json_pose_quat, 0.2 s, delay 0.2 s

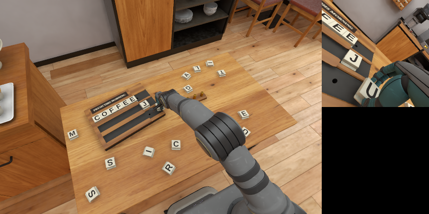R 635 47 56, -1 -1 -100, 99 -15 0, 31, tips 13 17 104, 20 61 105, 6 61 105. Base. Camera 187 256 794, 49 -24 -84, -43 -90 0
{"arm": {"position": [0.635, 0.047, 0.056], "rotation": [0.002, 0.759, 0.652, -0.005], "gripper": 0.031, "thumb": [0.013, 0.017, 0.104], "index": [0.020, 0.061, 0.105], "middle": [0.006, 0.061, 0.105]}, "base": [0.000, 0.000, 0.000]}

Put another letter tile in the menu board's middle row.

{"arm": {"position": [0.693, 0.064, 0.054], "rotation": [0.000, 0.655, 0.755, -0.001], "gripper": 0.016, "thumb": [0.014, 0.034, 0.101], "index": [0.019, 0.051, 0.103], "middle": [0.005, 0.052, 0.102]}}
